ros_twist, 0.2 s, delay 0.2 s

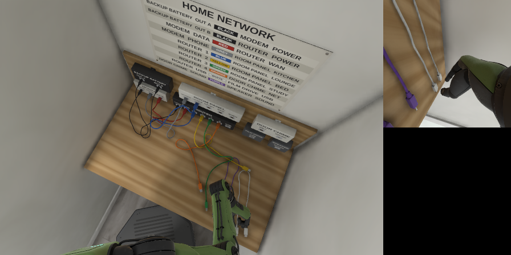R 73 -460 848, -71 19 -67, -28 -96 2, 11, tips 15 28 125, 15 65 126, 6 44 75, -10 40 66. Base. Camera 165 -274 2063, 31 -5 -95, -19 -98 -1

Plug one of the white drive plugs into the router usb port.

twist: {linear: {x: -0.002, y: 0.000, z: -0.007}, angular: {x: 0.00, y: 0.00, z: 0.00}}
gripper: {position: 0.011}
thumb: {thumb_x: 0.000, thumb_y: 0.000, thumb_z: 0.000}
index: {index_x: 0.000, index_y: 0.000, index_z: 0.000}
middle: {middle_x: 0.000, middle_y: 0.000, middle_z: 0.000}
ring: {ring_x: 0.000, ring_y: 0.000, ring_z: 0.000}
cmd_vel: {linear: {x: 0.000, y: 0.000}, angular: {z: 0.00}}
